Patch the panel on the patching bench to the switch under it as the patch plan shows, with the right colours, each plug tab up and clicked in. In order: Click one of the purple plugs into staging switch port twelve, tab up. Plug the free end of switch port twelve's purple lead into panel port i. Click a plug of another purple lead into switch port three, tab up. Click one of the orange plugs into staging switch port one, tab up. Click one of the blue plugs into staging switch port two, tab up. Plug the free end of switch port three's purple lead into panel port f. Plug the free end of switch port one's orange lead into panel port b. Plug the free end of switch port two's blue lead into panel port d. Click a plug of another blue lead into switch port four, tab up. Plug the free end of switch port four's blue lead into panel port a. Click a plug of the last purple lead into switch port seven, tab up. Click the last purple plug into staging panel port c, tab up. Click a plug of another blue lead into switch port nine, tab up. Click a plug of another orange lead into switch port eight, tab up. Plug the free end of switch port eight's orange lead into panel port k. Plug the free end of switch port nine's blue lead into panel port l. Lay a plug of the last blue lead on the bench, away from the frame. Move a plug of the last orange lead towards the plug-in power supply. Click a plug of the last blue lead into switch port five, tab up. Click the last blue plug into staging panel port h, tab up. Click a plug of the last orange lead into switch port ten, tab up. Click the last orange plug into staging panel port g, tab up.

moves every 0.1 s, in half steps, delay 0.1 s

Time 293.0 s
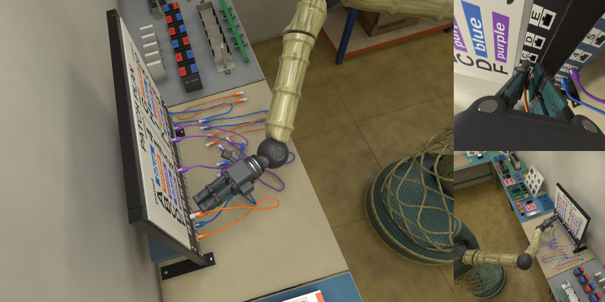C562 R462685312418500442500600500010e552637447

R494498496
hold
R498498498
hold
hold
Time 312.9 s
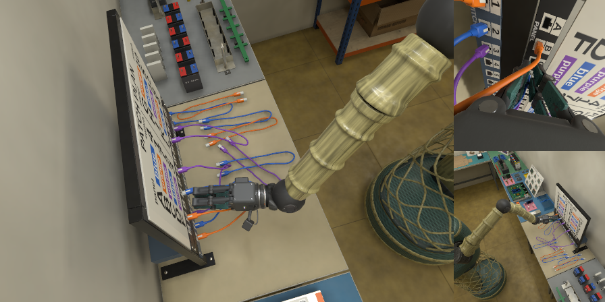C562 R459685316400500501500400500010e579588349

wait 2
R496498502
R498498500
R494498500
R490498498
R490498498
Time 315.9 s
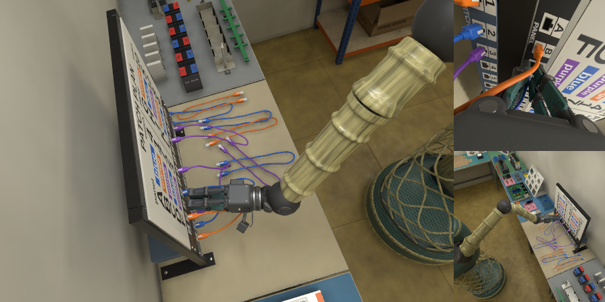C562 R456685315400500503500400500010e577590349

R502500504
hold
R502500500
hold
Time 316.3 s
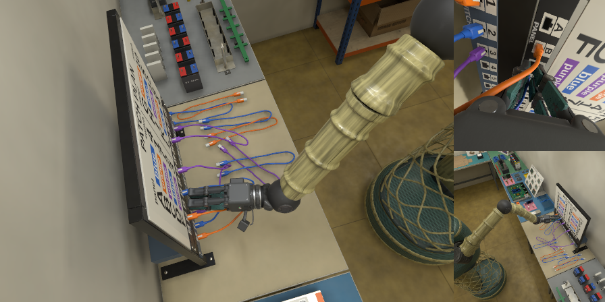C562 R456685315400500501500400500010e577589350

hold
hold
R502500500500500500515
Re504502492
hold
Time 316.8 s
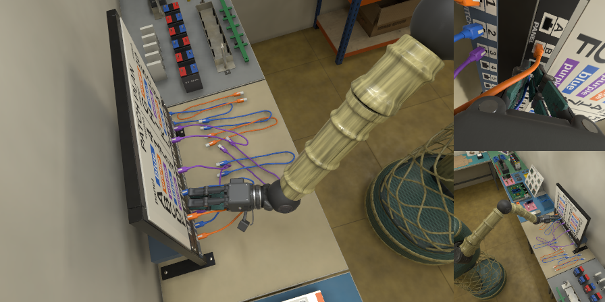C562 R457685315400500501500400500024e578589349

hold
hold
hold
hold
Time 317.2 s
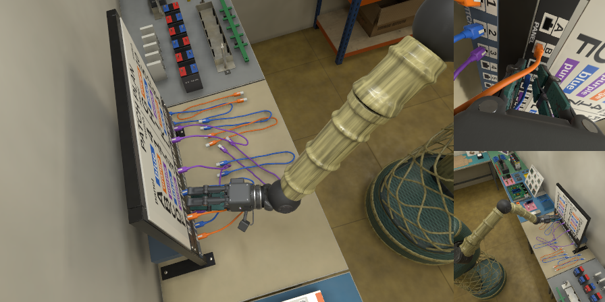C562 R457685315400500501500400500025e578589349

R508500500
R518500500
R534498502
R548496504
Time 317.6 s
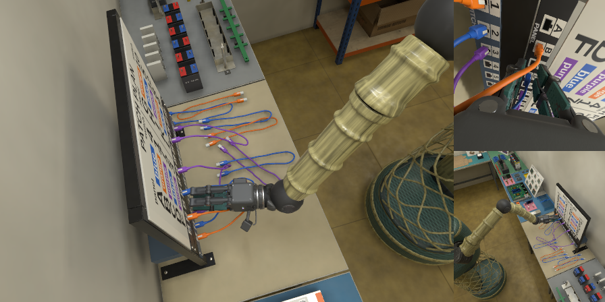C562 R459685315400501501499400500025e578589349

R558496504
R562496504
R554490504496502500500
R548486508492502498500e520468504
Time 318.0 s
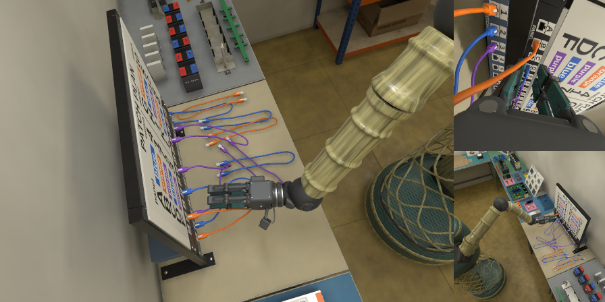C562 R472685316400501501499400500025e583583348

R558484518482502494500e520454522
R574484526470502490500e516444544
R574490536460502486500e502446568
R564500542454502484500e488454584
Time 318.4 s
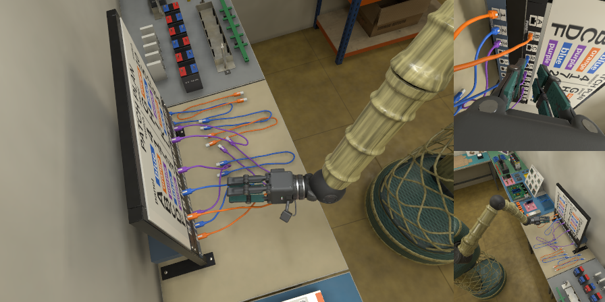C562 R487681321400507501493402521025e587571356

R554508546450502482500e478464596
R552510548450502482500
R550510550450504482500
R546514550448504482500
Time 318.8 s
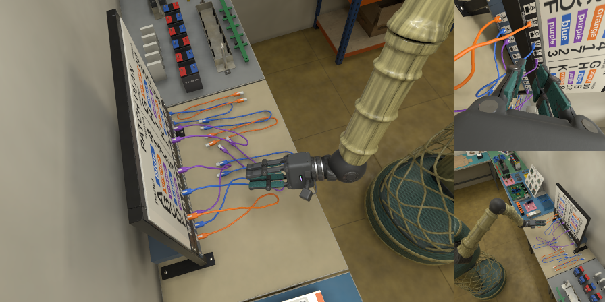C562 R498683329402518498483415551025e583566372

R534524554448502484500
R524534558450502484500
R518542558450502484500e456536628
R514544558448504484500e458548632
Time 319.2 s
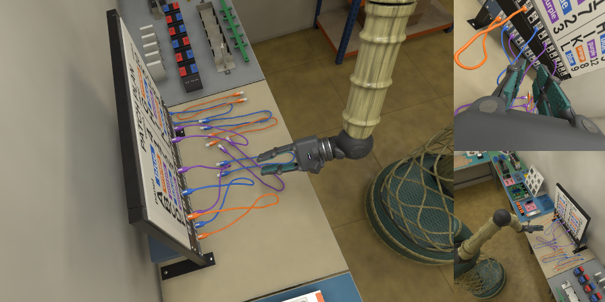C562 R505690342405529490476447581025e573569405

R514546560448504484500e460560640
R512550562450502484500e466568644
R506556556456502488500e470576628
R500560546462500490500e474582606
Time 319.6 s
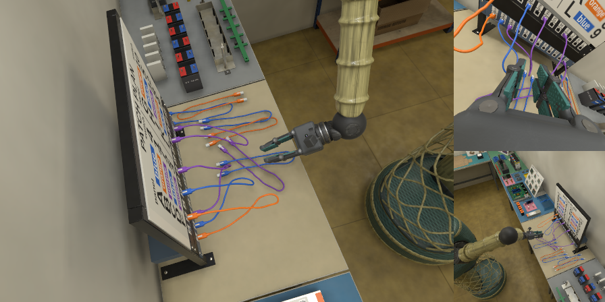C562 R508699354408534482474478594025e568579428

R494566534472500492500e476578576
R488566526480500494500e476572548
R488552516488500496500e482552526
R492530510e490532512
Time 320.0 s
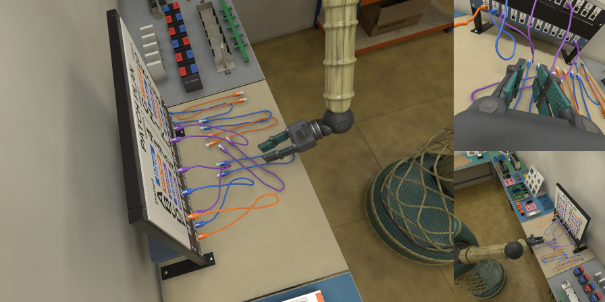C562 R506714361409535476474499597025e561597446

R498512504498500500500e496514504
R502504500
R500502498
hold
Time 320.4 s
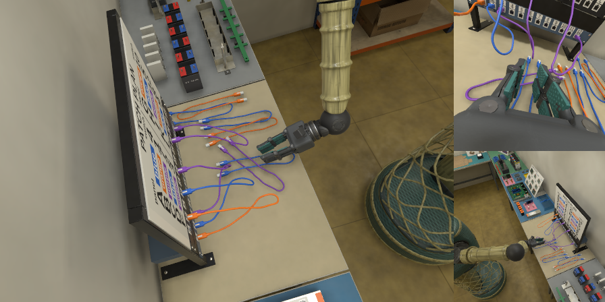C562 R505716362409534475474500597025e561599446

R500500498
hold
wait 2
R486502502
R470504506
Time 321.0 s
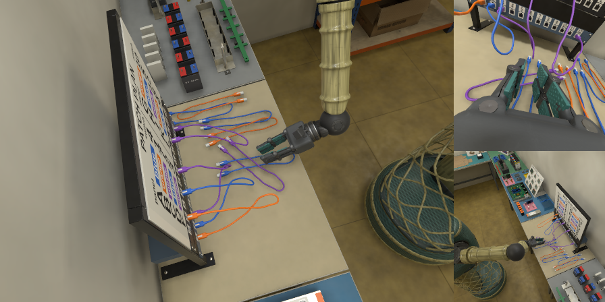C562 R505716361409534475474500597025e561600446

R452508510
R440510514
R438510516e498508504
R442506514
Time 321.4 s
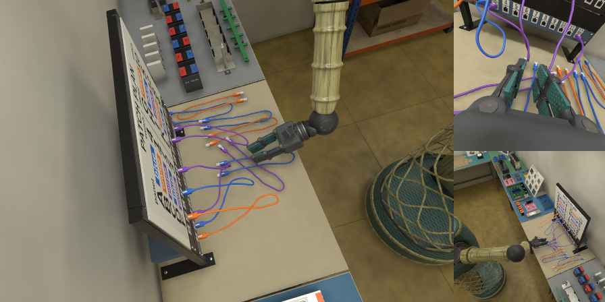C562 R496718364409534476474500597025e560602447

R442502502500502500500
R440500488
R442500474e488504464
R450498468
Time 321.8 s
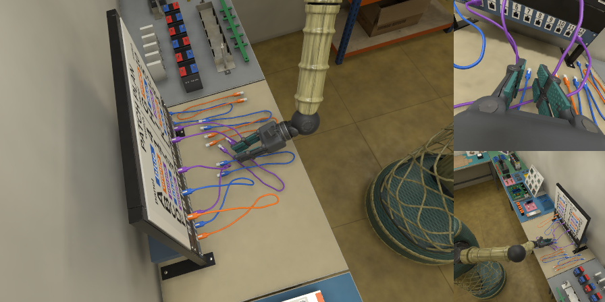C562 R482719364409534476475500597025e559603446

R464494460
R478492452500502500500
R486492456
R490496468
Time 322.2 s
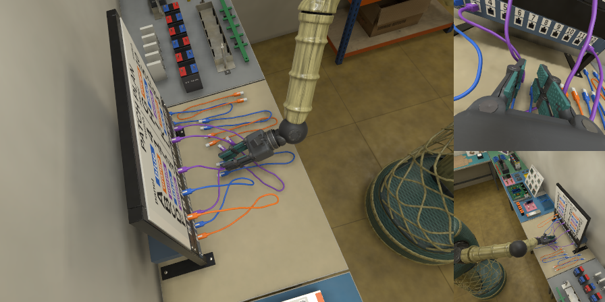C562 R474718356409534477475500597025e557604437

R496496484
R498496492
hold
hold
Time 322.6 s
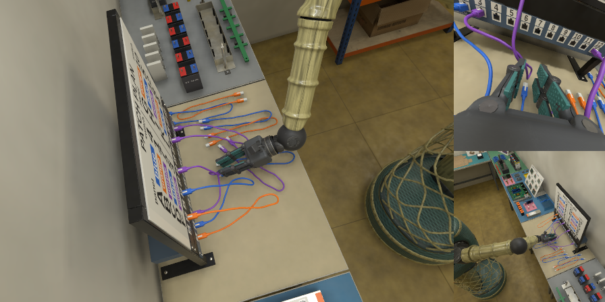C562 R472717352409534477476500597025e556604433

R502500500
hold
hold
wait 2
R500486508
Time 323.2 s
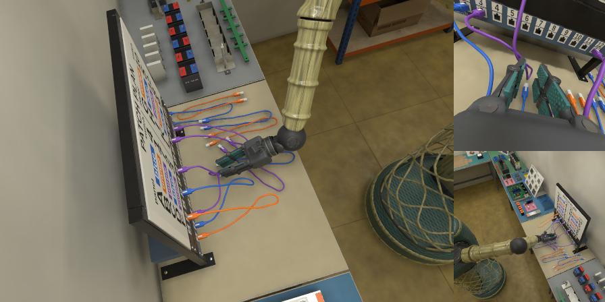C562 R472718352409534477476500597025e556604433

R500470520e514474520
R502450528e522460532
R504440532e528456542
R502450538e526466546
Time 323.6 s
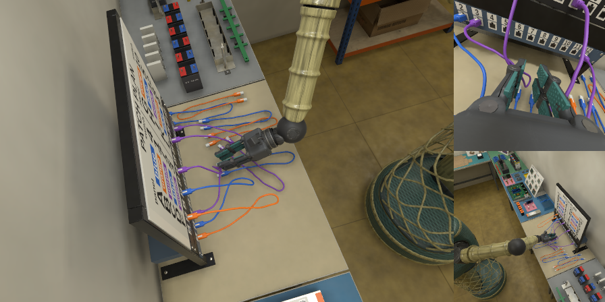C562 R472708357409534477476500597025e560597439

R500472538e518484538
R496508530500498500500e504506528
R494538522
R494556514
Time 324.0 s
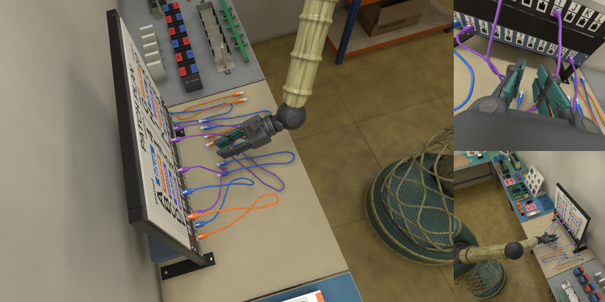C562 R472709364409534476475500597025e561598446

R496558502
R502546484
R506526468e484516462
R510508456
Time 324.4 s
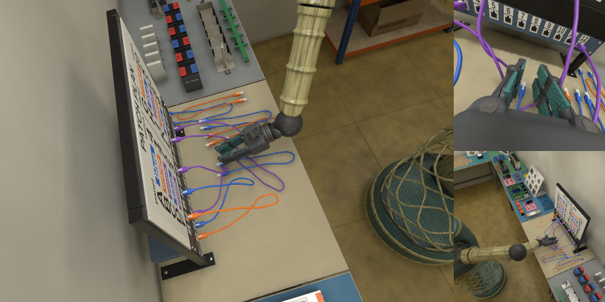C562 R471719362409534476475500597025e557605442

R510498452
R508498462
R506500472
R504500484
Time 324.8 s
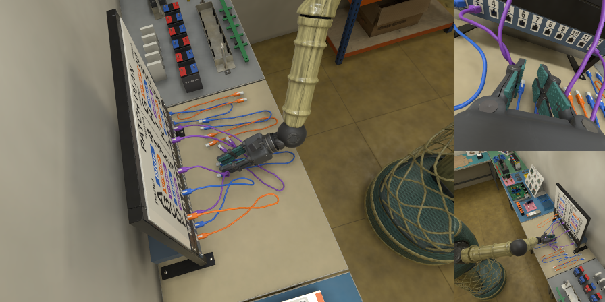C562 R473719354409534476475500597025e556605435

R502498492
R502496496
hold
hold
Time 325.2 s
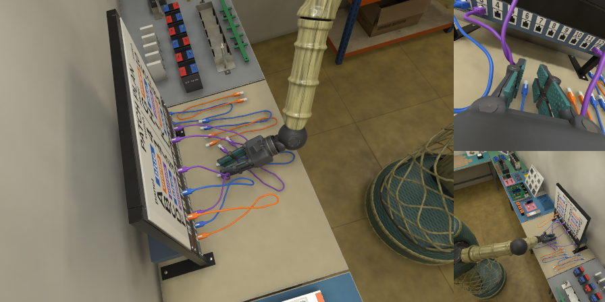C562 R473718352409534476475500597025e556605434

hold
hold
hold
hold
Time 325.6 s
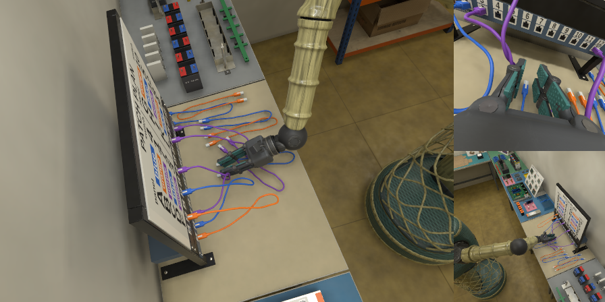C562 R473718352409534476475500597025e556605434

R500508502502500496500
R500518504502500494500
R498526504502500492500
R498532504502500492500e496508488
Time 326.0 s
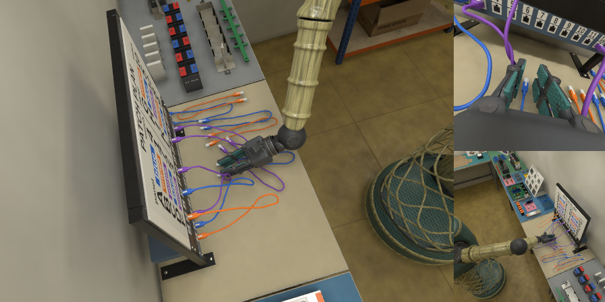C562 R473721353410537477475500597025e556605434

R498526502
R502516500
R502506500
hold
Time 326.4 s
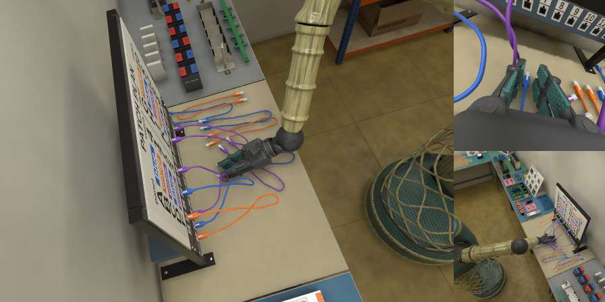C562 R473726353411540477475500597025e555607432

hold
hold
hold
R502500500500500498475
hold
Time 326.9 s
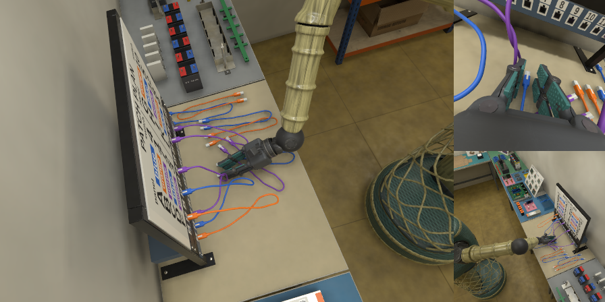C562 R473726353411540477475500597025e555607432

hold
hold
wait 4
R500488502
R498474506500500502500
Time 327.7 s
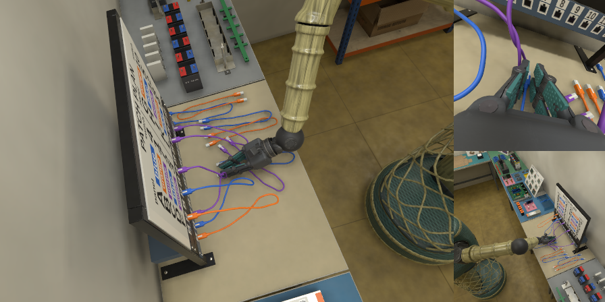C562 R473726353412541477475500597013e555607432

R494450514
R488426520500498502500e526448530
R486400522
R490384518500500502500
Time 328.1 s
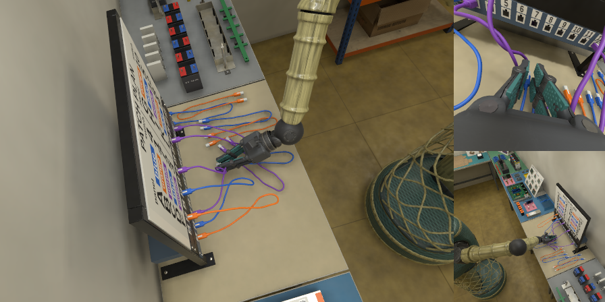C562 R471714357411540476474500596013e560597439

R500378506e546418522
R510380492500500502500e548414506
R528394476500502502500e546420492
R546420466500506502500e538434474
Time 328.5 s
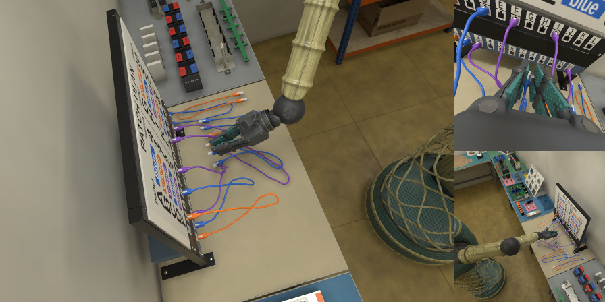C562 R472689357411538476474500596013e570579442

R570458450500510502500e522450448
R582494436500510502500e504470426
R564532436500508504500
R532554446
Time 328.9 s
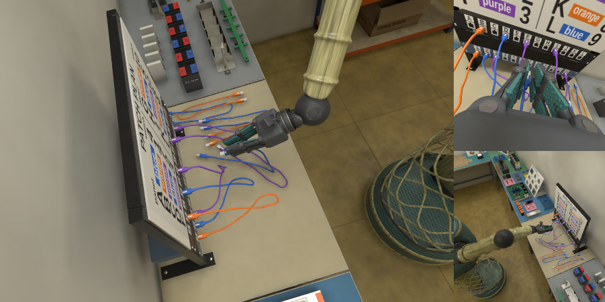C562 R485681348409537480479500598013e573572433

R494562462500498502500
R468556468500494502500
R450540472500494502500e470546474
R436524474500494502500e478534476
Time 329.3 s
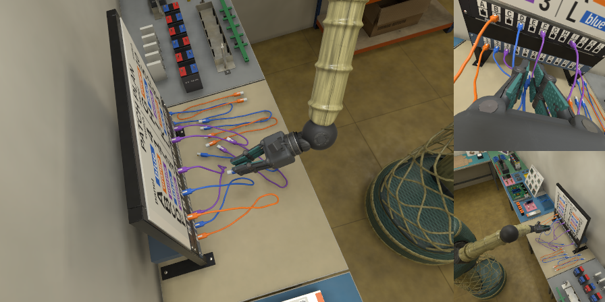C562 R485693339409536481479500598013e566581423

R434516474e482530476
R438516472498496502500e482532474
R450516464498496502500
R464516456500496502500
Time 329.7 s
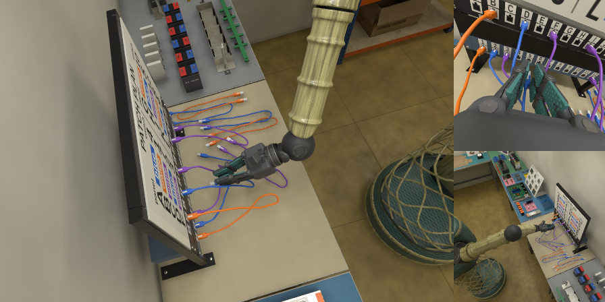C562 R470698333409534477476500597013e560590415

R470516458500498502500
R470514466
R476510478
R484506486
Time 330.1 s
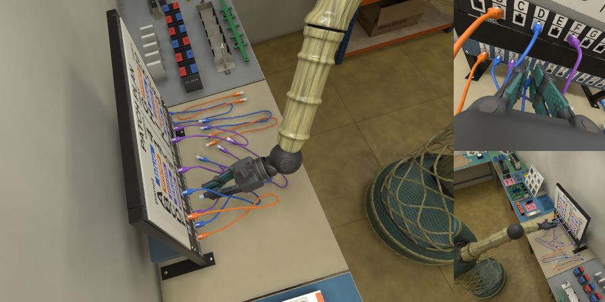C562 R463701325409533476475500597013e558595408

R494502492
R498500494
hold
hold
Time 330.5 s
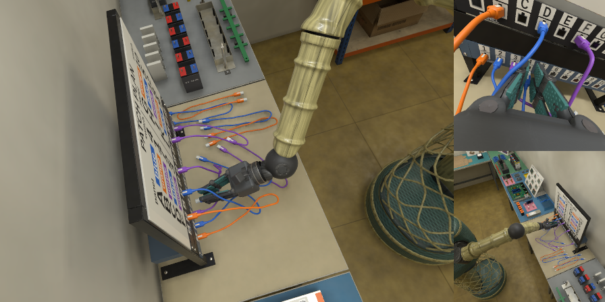C562 R461702323409533476475500597013e557596407

R500498500
hold
hold
hold
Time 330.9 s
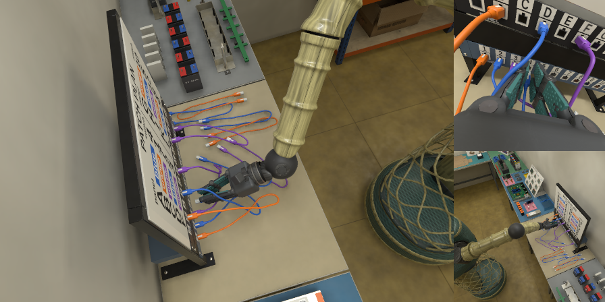C562 R461702323409533476475500597013e557596407

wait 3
R496502498500498498500
R492502496
R490502496
R492500496
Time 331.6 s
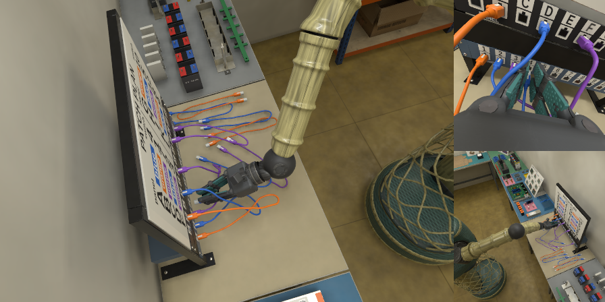C562 R460702323409534475474500597013e557597407

R492498496
R490498496e500500488
R488500496
R490500496
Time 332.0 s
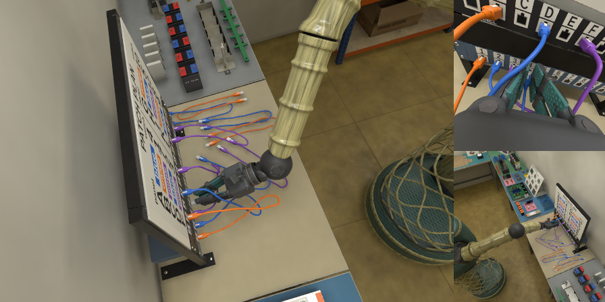C562 R458702322409534475474500596013e557597406

R490500496
R490500496
R492500498
R494500498
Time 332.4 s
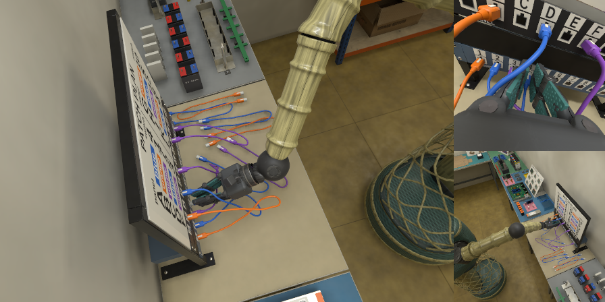C562 R456702321409535475474500596013e557597405

hold
hold
R490500496
R488500496
hold
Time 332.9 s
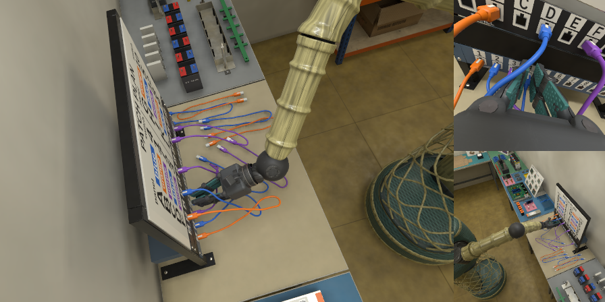C562 R456702321409535475474500597013e556598405

R492500498
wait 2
R486500496496500500500
R478500494
R478502494502500502500
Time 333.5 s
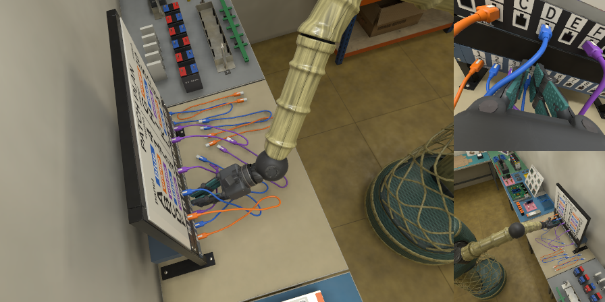C562 R455702321410535475474501596013e556598405

R478504492508500506500
hold
R482502494498500504500
R480504496494500502500
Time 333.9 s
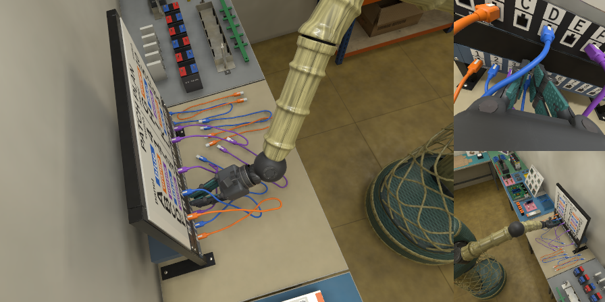C562 R455702321410536476474498596013e557597403

R480504496492500502500
R480504494
R478504494500500504500
hold
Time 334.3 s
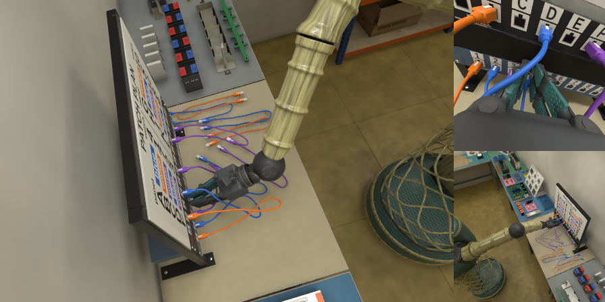C562 R454702321410536475473501596013e556599405

hold
hold
R492502498
R502500500
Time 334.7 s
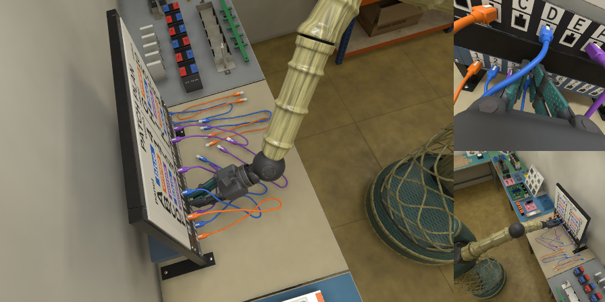C562 R454702321410536475473500596013e556598404

R504500500
hold
R502500502
Re502494494
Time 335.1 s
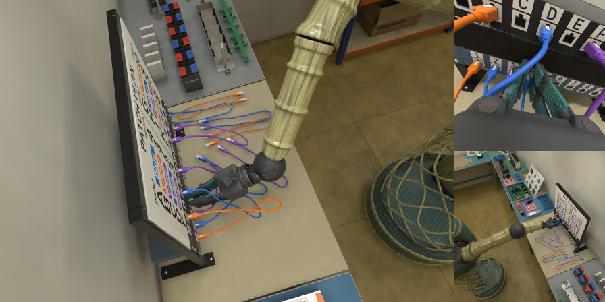C562 R454702321409534475473500596013e556599405

R502500502500502500500
hold
hold
R502500502500500500512
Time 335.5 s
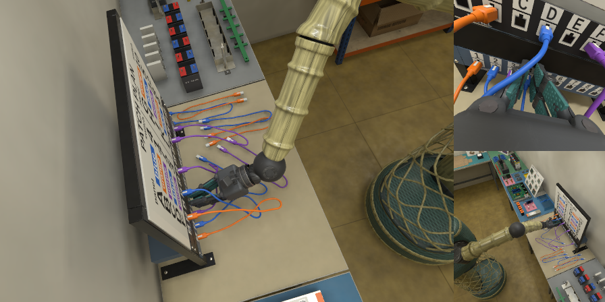C562 R454702321409534475474500596013e556598404

hold
hold
R502498496
R502498496
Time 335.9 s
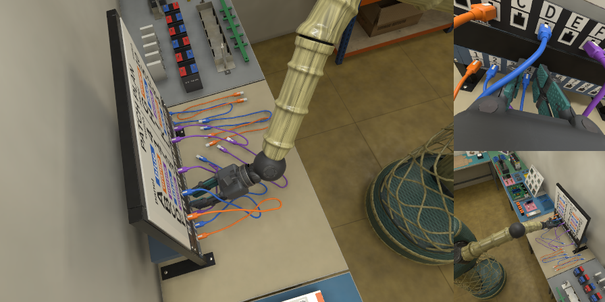C562 R454702321409534475474500596025e556598404

hold
hold
R508494502
R518486504
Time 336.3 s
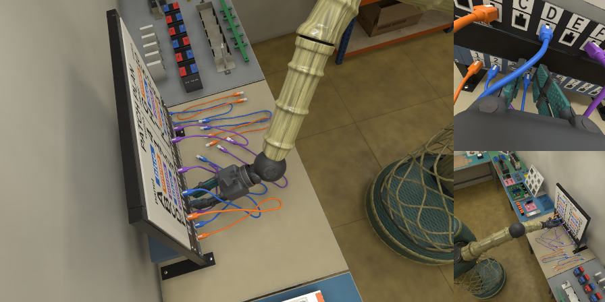C562 R455702321409534475474500596025e556598404

R532480510
R544480518
R556480534
R564482544e518464548
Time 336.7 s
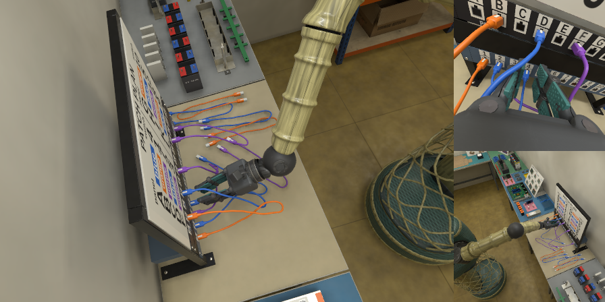C562 R464698325409534475474500596025e559592411

R554484540e516470540
R542486528500498500500e514476532
R546482532
R560472546500496500500
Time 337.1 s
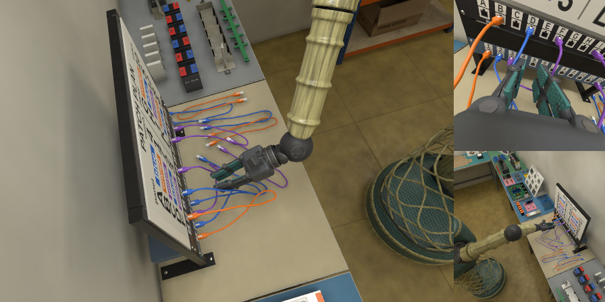C562 R473695332410534474473500596025e561587417

R566462564
R556460572500496500500e536462584
R516474576500496500500e530478584
R474494578500496500500e516506584
